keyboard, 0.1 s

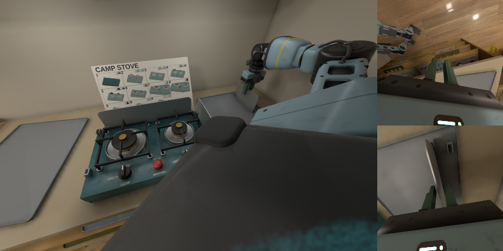R 337 390 646, -1 100 0, 95 1 31, 22. L -416 249 -182, 0 100 0, -97 0 24, 18. Base. Head -54 46. Camera 472, 0 72 69, 100 0 0

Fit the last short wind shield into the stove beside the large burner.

R> j1 x22
